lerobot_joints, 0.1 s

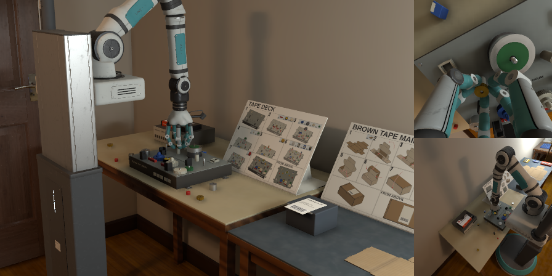R joints -1 43 133 1 4 169, 397 7 890, -1 0 -100, -98 -18 1, 23, tips 0 -17 144, 20 0 143, 11 12 147, -12 22 148, -17 -12 144. Torso joints 843. Base. Camera -816 -1682 1484, 60 75 -26, 78 -63 0
{"j1.pos": -1.0, "j2.pos": 42.9, "j3.pos": 133.0, "j4.pos": 1.1, "j5.pos": 4.4, "j6.pos": 169.4, "grip.pos": 14, "thumb_x.pos": 0.0, "thumb_y.pos": -16.7, "thumb_z.pos": 144.1, "index_x.pos": 19.7, "index_y.pos": -0.3, "index_z.pos": 143.5, "middle_x.pos": 10.9, "middle_y.pos": 11.5, "middle_z.pos": 147.1, "ring_x.pos": -12.4, "ring_y.pos": 22.2, "ring_z.pos": 147.9, "little_x.pos": -17.4, "little_y.pos": -12.3, "little_z.pos": 143.8, "t1.pos": 842.9, "forward.pos": 0.0, "left.pos": 0.0, "turn_left.pos": 0.0}

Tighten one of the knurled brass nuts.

{"j1.pos": -1.1, "j2.pos": 43.0, "j3.pos": 133.0, "j4.pos": 1.3, "j5.pos": 4.2, "j6.pos": 169.2, "grip.pos": 18, "thumb_x.pos": 0.0, "thumb_y.pos": -19.7, "thumb_z.pos": 144.1, "index_x.pos": 22.5, "index_y.pos": -1.3, "index_z.pos": 143.5, "middle_x.pos": 9.5, "middle_y.pos": 16.7, "middle_z.pos": 145.0, "ring_x.pos": -15.3, "ring_y.pos": 23.5, "ring_z.pos": 146.9, "little_x.pos": -18.6, "little_y.pos": -14.2, "little_z.pos": 143.6, "t1.pos": 842.8, "forward.pos": 0.0, "left.pos": 0.0, "turn_left.pos": 0.0}
